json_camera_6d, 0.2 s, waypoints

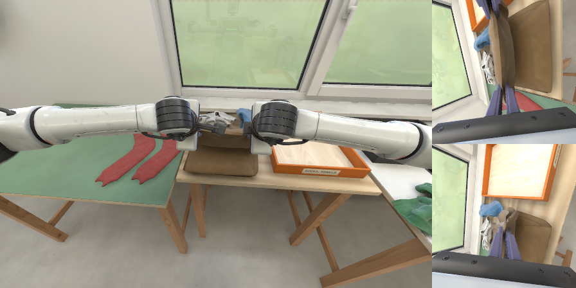R 124 -34 540, 6 3 100, -5 100 -2, 8. L -63 -44 550, 6 3 100, -5 100 -2, 9. Base. Head 0 41. Camera 484, 0 -75 -66
{"right": {"position": [0.124, -0.034, 0.540], "rotation": [0.997, 0.051, -0.056, -0.053, 0.998, -0.024], "gripper": 0.008}, "left": {"position": [-0.063, -0.044, 0.550], "rotation": [0.997, 0.049, -0.059, -0.051, 0.998, -0.023], "gripper": 0.009}, "base": [0.000, 0.000, 0.000], "head": [0.001, 0.720]}

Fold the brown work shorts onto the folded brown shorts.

{"right": {"position": [0.122, -0.017, 0.537], "rotation": [0.997, 0.052, -0.058, -0.053, 0.998, -0.027], "gripper": 0.006}, "left": {"position": [-0.065, -0.027, 0.547], "rotation": [0.998, 0.044, -0.053, -0.046, 0.998, -0.032], "gripper": 0.006}, "base": [0.000, 0.000, 0.000], "head": [0.001, 0.720]}
